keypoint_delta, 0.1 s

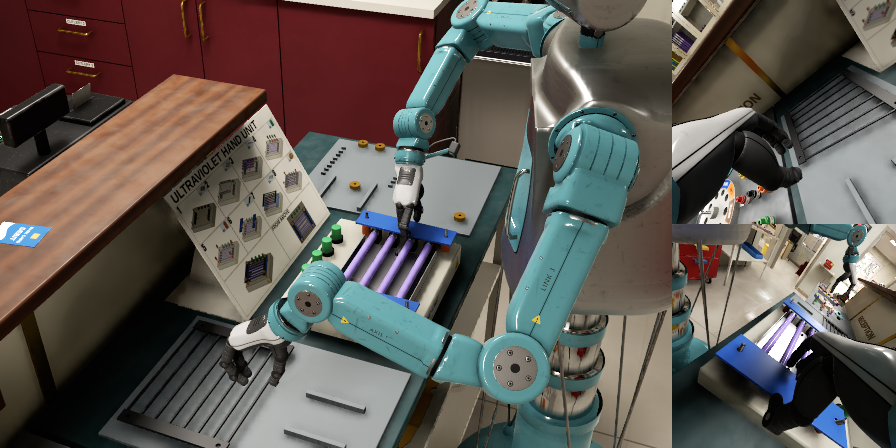R 142 978 1421, 10 99 -5, -38 -1 -93, 30, tips 16 16 107, 16 78 108, 6 45 63. L -137 905 922, 1 100 0, 98 -1 -21, 30, tips 15 -24 124, 23 -69 125, 7 -70 125. Base. Camera 1070, -1 56 83, 100 2 0

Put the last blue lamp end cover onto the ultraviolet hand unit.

R500468503503500504498500496t499496503i499503503m500499504 L459510525493500502502500497t500499500i500500500m500500500
